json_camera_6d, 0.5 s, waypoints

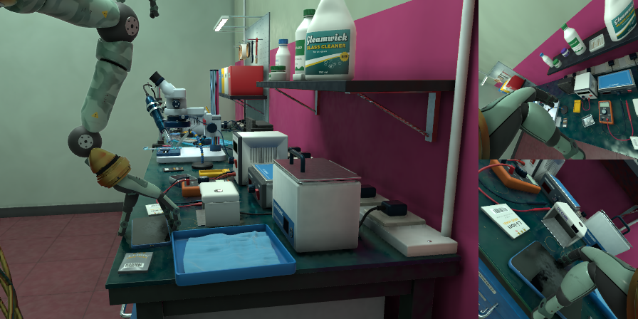R -175 132 760, 2 98 20, 97 -7 24, 81, tips 13 -10 103, 18 88 105, 3 90 105. L -223 -330 868, 1 98 19, -59 16 -79, 81, tips 13 10 103, 18 -89 104, 3 -89 105. Camera 1045, -1 -98 -19
{"right": {"position": [-0.175, 0.132, 0.760], "rotation": [-0.248, -0.184, 0.951, 0.968, -0.070, 0.239], "gripper": 0.081, "thumb": [0.013, -0.010, 0.103], "index": [0.018, 0.088, 0.105], "middle": [0.003, 0.090, 0.105]}, "left": {"position": [-0.223, -0.330, 0.868], "rotation": [0.808, 0.108, -0.579, -0.589, 0.159, -0.792], "gripper": 0.081, "thumb": [0.013, 0.010, 0.103], "index": [0.018, -0.089, 0.104], "middle": [0.003, -0.089, 0.105]}}

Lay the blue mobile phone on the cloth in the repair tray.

{"right": {"position": [-0.175, 0.134, 0.761], "rotation": [-0.248, -0.186, 0.951, 0.969, -0.060, 0.241], "gripper": 0.067, "thumb": [0.013, -0.001, 0.105], "index": [0.018, 0.083, 0.105], "middle": [0.003, 0.077, 0.105]}, "left": {"position": [-0.222, -0.329, 0.869], "rotation": [0.808, 0.109, -0.579, -0.589, 0.159, -0.792], "gripper": 0.081, "thumb": [0.013, 0.010, 0.103], "index": [0.018, -0.089, 0.104], "middle": [0.003, -0.089, 0.105]}}
